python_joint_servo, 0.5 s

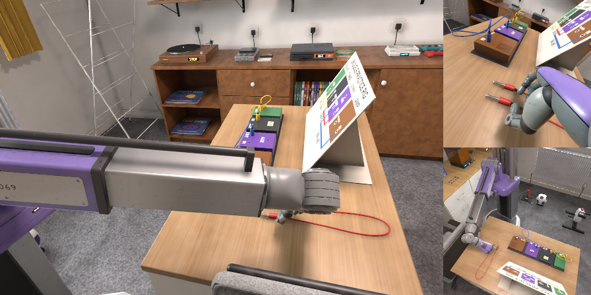R joints -24 80 231 41 -84 -69, 601 395 28, -33 -2 -95, -8 100 0, 7, tips 18 29 104, 18 67 105, 6 36 87, -9 31 78, -19 32 71. Torso joints 660. Base. Camera 718 -96 550, -40 74 -54, 90 43 -9
arm.servo_j([-0.425, 1.393, 0.231, 0.719, -1.475, -1.213])
arm.gripper.move(0.007)
arm.move_thumb(0.018, 0.029, 0.104)
arm.move_index(0.018, 0.067, 0.105)
arm.move_middle(0.006, 0.036, 0.087)
arm.move_ring(-0.009, 0.031, 0.078)
arm.move_little(-0.019, 0.032, 0.071)
torso.move(0.660)
base.move(0.000, 0.000, 0.000)

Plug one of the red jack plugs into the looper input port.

arm.servo_j([-0.434, 1.344, 0.220, 0.724, -1.432, -1.238])
arm.gripper.move(0.008)
arm.move_little(-0.018, 0.032, 0.071)
